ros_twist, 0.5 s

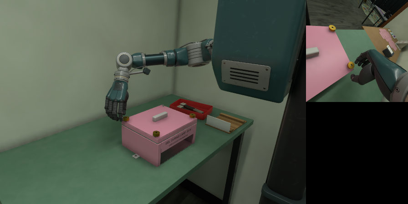R 508 48 944, 2 -4 -100, -50 87 -5, 38, tips 15 21 125, 21 73 126, 4 73 125, -12 73 122, -28 75 109. Camera -113 592 1322, 60 -71 -36, -76 -65 3

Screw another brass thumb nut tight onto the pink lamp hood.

twist: {linear: {x: -0.033, y: -0.027, z: -0.004}, angular: {x: 0.07, y: 0.03, z: 0.00}}
gripper: {position: 0.037}
thumb: {thumb_x: 0.000, thumb_y: 0.000, thumb_z: 0.000}
index: {index_x: 0.000, index_y: 0.000, index_z: 0.000}
middle: {middle_x: -0.001, middle_y: 0.003, middle_z: 0.001}
ring: {ring_x: 0.000, ring_y: 0.000, ring_z: 0.000}
little: {little_x: 0.000, little_y: 0.000, little_z: 0.000}
